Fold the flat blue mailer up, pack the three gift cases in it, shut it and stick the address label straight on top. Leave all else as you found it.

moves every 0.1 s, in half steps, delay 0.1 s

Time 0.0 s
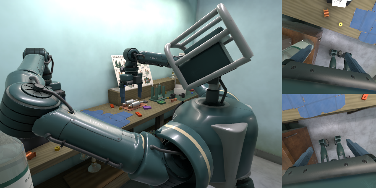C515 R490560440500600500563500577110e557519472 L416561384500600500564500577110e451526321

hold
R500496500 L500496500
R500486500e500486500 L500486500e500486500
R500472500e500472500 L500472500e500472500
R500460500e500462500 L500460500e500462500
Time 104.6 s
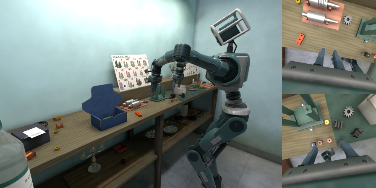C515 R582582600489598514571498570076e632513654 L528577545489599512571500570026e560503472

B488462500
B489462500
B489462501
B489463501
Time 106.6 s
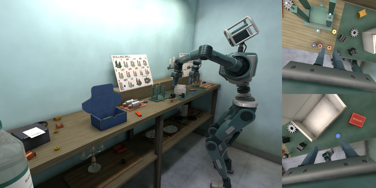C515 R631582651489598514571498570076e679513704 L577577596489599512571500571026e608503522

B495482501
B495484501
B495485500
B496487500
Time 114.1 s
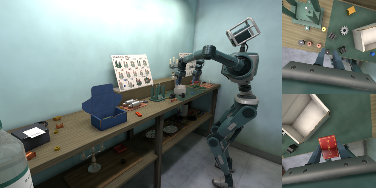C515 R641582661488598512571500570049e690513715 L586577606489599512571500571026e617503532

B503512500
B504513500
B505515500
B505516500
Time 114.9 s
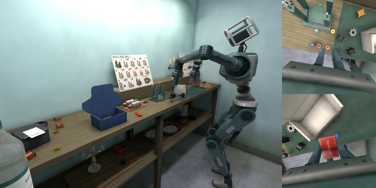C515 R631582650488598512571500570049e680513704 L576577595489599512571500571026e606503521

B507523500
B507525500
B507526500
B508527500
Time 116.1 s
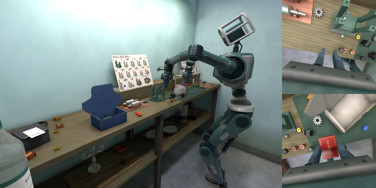C515 R605582623488598512571500570049e655513678 L550578568489599512571500571026e582503495

B511536499
B511536499
B511537499
B511538500
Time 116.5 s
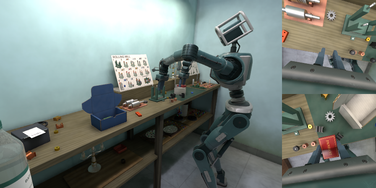C515 R593582611488598512572500570049e644513666 L539578557489599512571500570026e570503483

B512539500
B512539500
B512539500
B512540499
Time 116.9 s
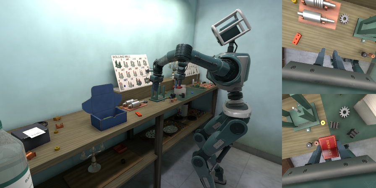C515 R580582597488598512572500570049e629513650 L525578542489599512571500570026e555503467

B512540499
B512540500
B512541500
B512541500
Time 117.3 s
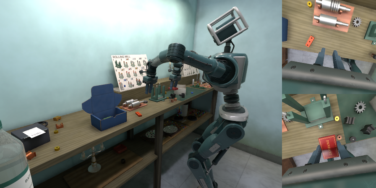C515 R569582585488598512572500570049e620513640 L514577530489599512571500570026e545503458

B512541499
B512541499
B512541500
B512541500
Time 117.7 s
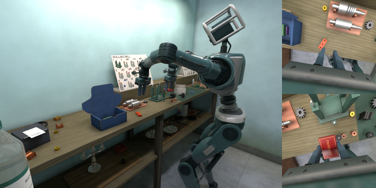C515 R554582570488598512572500570049e604513623 L499577515489599512571500570026e529503441

B512540500
B512540499
B512540499
B512540500
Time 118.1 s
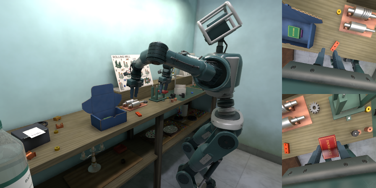C515 R542582557488598512572500569049e591513610 L487577502489599512571500570026e516503427

B512540500
B512539500
B512538499
B511538499
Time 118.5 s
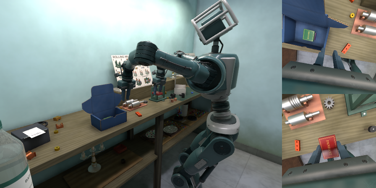C515 R529582544488598512572500569049e579513597 L474577489489599512571500570026e504503415

B511537500
B511536500
B511536500
B510535500
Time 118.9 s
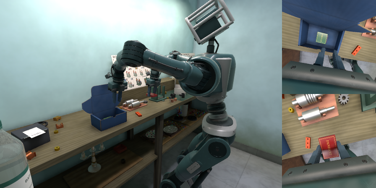C515 R517582532488598512572500569049e567513585 L462577477489599512572500570026e492503403

B510534500
B510533499
B510532499
B509531500
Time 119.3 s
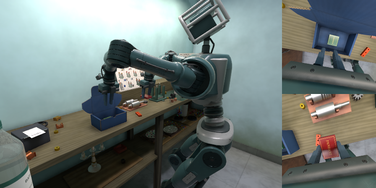C515 R508582522488598512572500569049e559513577 L453577468489599512572500570026e484503394

B509531500
B509530500
B509528500
B508526500
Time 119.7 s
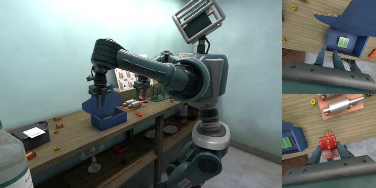C515 R497582511488598512572500569049e547513564 L442578457489599512572499570026e472503382

B507525499
B507524499
B507523500
B507522500
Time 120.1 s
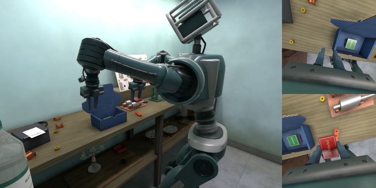C515 R491582504488598512572500569049e542513558 L436577450489599512572500570026e466503376

B506521500
B506519500
B505517500
B505516500
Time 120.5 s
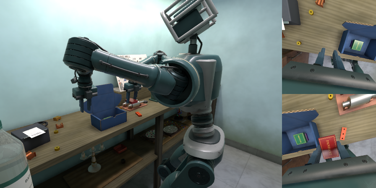C515 R484582497488598512572500569049e534513550 L428578443489599512572499570026e458503368

B504515500
B504513500
B503512499
B503510499
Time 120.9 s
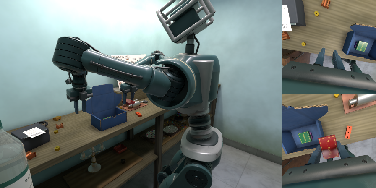C515 R480582493488598512572500569049e530513546 L424577439489599512572499570026e455503364

B503508500
B502507501
B501506500
B501504500
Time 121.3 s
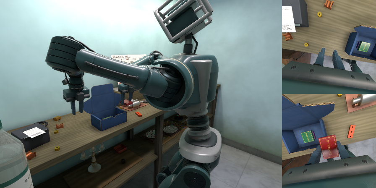C515 R477582490488598512572500569049e527513543 L422578436489599512572500570026e452503361

hold
hold
hold
hold
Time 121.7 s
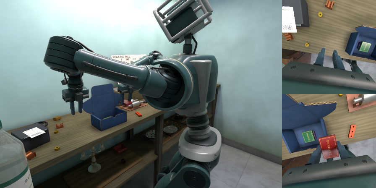C515 R477582490488598512572500569049e527513543 L422577436489599512572500570026e451503361

hold
R472506489
R444512477
R423516465
R413518462
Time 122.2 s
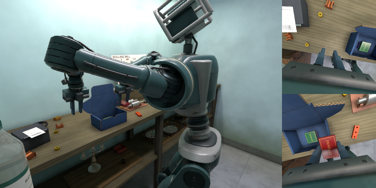C515 R471583488488599512572500569049e522514539 L422577436489599512572500570026e451503361

R416524466
R425534471499502502500
R449550484
R475560496
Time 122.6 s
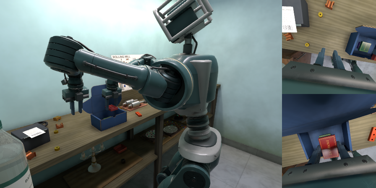C515 R453588480489599512573500568049e510519527 L421577435489599512572500570026e451503361

R492554502
R496542503
R499530502
R500522500500500500517
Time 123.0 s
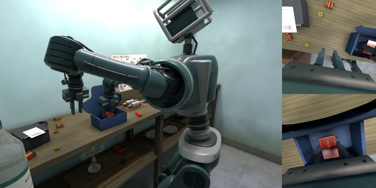C515 R450600480488599512573500568049e508526524 L422577436489599512572500570026e451503361

R500512500
R500504500
hold
R502496501
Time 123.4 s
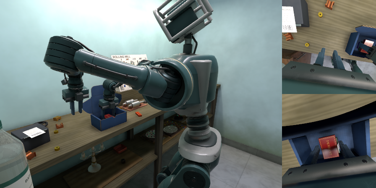C515 R450603480488599512573500568066e508528524 L421577435489599512572500570026e451503361

R504472497
R508444493 L504500505
R516430495 L524506522
R526428503 L546512545
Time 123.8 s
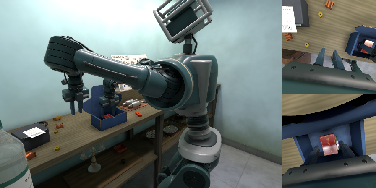C515 R451597479488599512573500568066e509524524 L422578436489599512572500570026e451503361

R550446520 L563518564
R574468535 L572520568e493486564
R584480543501498498500e556472560 L564516559502502501500
R584484543 L546510545
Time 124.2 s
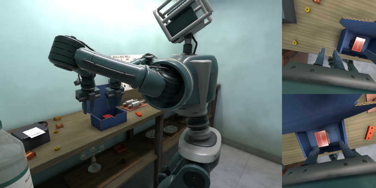C515 R461585483488598512573501568066e515517533 L434581448489599512572500570026e449502371

R570488535 L525506525
R549490527 L508504507500500500500
R526496514
R510500503500500500500
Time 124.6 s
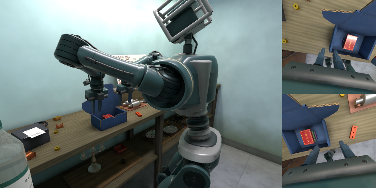C515 R476582491488598512572500569066e527513543 L441583454488598513572500569026e449501377

hold
hold
hold
hold
R498492508490518501474 L490492501505520503524
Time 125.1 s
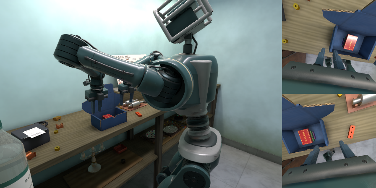C515 R477582491488598512572500569066e528513543 L441583454488598513572500569026e449501377

R499486515479536505500 L481486506509540505500
R499482518476546507500 L478484506511550508500
R499482518473548508500 L476484507511552508500e499514468
R499480520473550508500 L475482505511552508500e499516468
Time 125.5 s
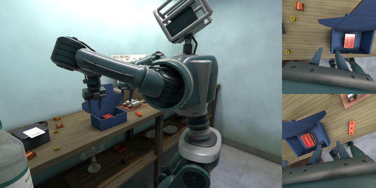C515 R477579494486599501588512546040e536515550 L437580455489597523589499545050e449504370

R498480521473550508500 L476480507514554508500e499520468
R498480521471548507500 L477482506514554508500e499522472
R498480521471548507500 L477482506513554509500
R498478521473550508500 L478484504511554508500
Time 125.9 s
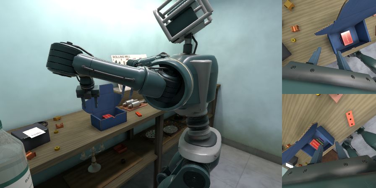C515 R477575498479597489597523512040e545517554 L432576456495594535599501512050e448507366

R498480521473550508500 L478484504512554507500
R495480522473548508500 L479482505514554508500
R495478522473548508500 L480482503513554509500
R497478523473550508500e549502510 L478482502513554509500e494518506
